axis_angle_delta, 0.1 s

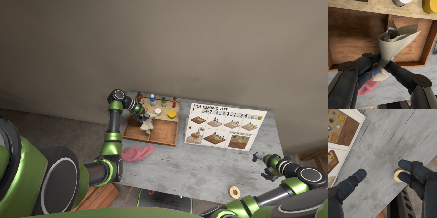R 311 -428 219, 13 -3 -99, -77 -63 -8, 53, tips 0 -36 146, 12 35 147, -12 35 147. L 504 203 159, 0 -21 -98, -1 -98 21, 0, tips 0 8 144, 12 -5 147, -12 -7 147. Base. Camera 101 11 977, 52 8 -85, 16 -99 0

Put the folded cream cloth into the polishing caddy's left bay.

right position: 0.0 0.0 0.0; gripper: 5.4; thumb: 0.0 0.0 0.0
left position: 0.1 0.2 -1.1; rotation: -0.99 -0.10 0.00 1.0; thumb: 0.0 -3.1 -2.0; index: 0.0 2.6 -1.6; middle: 0.0 2.7 -1.6
base: 0.0 0.0 0.0
